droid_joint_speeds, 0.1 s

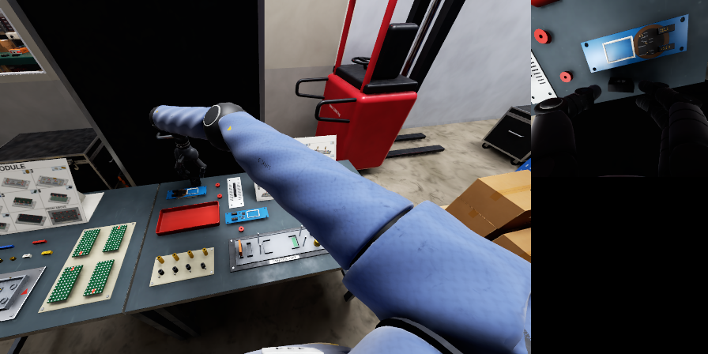R joints 90 -20 -131 27 -68 35 72, 965 204 78, 0 0 -100, 29 96 -1, 61, tips 0 -42 177, 15 41 179, -15 41 178. Torso joints 805. Base. Head -12 43. Camera 140 -17 776, 71 -15 -69, -20 -98 0

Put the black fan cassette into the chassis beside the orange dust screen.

[-0.10, -0.04, -0.09, -0.12, 0.05, 0.03, -0.01, 0.60, 0.000, 0.000, 0.000, 0.000, 0.000, 0.000, 0.000, 0.000, 0.000, 0.000, 0.000, 0.000, 0.00, 0.00, 0.00]
